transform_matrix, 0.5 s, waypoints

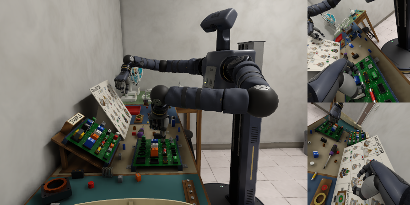R 580 -220 192, 0 0 -100, 50 87 0, 16, tips 15 25 124, 15 68 125, 6 44 74, -10 40 66, -21 39 60. L 439 266 76, 0 0 -100, 10 100 0, 20, tips 15 -22 124, 15 -71 125, 7 -44 64, -10 -43 57, -22 -42 52. Base. Camera 594 1065 401, -15 -97 -21, -99 16 -3
right matrix: -0.865 0.502 0.001 0.580 0.502 0.865 0.003 -0.220 0.000 0.003 -1.000 0.192; gripper: 0.016; thumb: 0.015 0.025 0.124; index: 0.015 0.068 0.125; middle: 0.006 0.044 0.074; ring: -0.010 0.040 0.066; little: -0.021 0.039 0.060
left matrix: -0.995 0.095 0.005 0.439 0.095 0.995 0.003 0.266 -0.004 0.004 -1.000 0.076; gripper: 0.020; thumb: 0.015 -0.022 0.124; index: 0.015 -0.071 0.125; middle: 0.007 -0.044 0.064; ring: -0.010 -0.043 0.057; little: -0.022 -0.042 0.052
base: 0.000 0.000 0.000

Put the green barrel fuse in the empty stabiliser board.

right matrix: -0.865 0.502 0.001 0.579 0.502 0.865 0.002 -0.219 0.000 0.003 -1.000 0.192; thumb: 0.016 0.025 0.124; ring: -0.010 0.041 0.065
left matrix: -0.985 0.175 0.007 0.432 0.175 0.985 -0.004 0.257 -0.008 -0.003 -1.000 0.058; gripper: 0.006; thumb: 0.015 -0.029 0.123; index: 0.016 -0.064 0.124; ring: -0.010 -0.042 0.057; little: -0.021 -0.041 0.053
